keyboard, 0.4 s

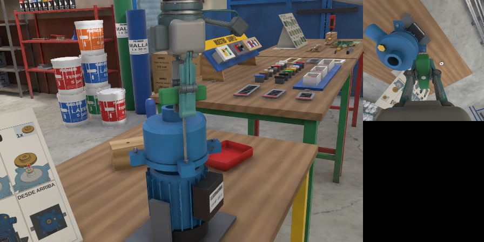R -3 149 535, -2 100 -2, 31 -1 -95, 20. Base. Camera 451, -2 31 95, 100 5 0

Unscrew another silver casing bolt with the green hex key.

> a1 w1 q51 x9
